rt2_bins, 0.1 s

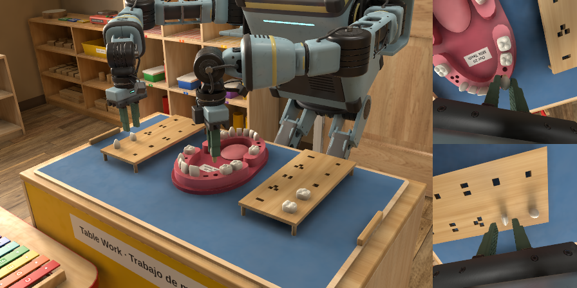R 580 -282 95, 0 0 -100, 100 1 0, 28. L 613 55 120, 0 0 -100, 58 82 0, 18. Base. Camera 1343 658 586, -70 -57 -43, -62 79 -5

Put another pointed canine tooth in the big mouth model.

0 128 128 124 127 127 127 191 128 128 120 128 129 128 232 128 128 128
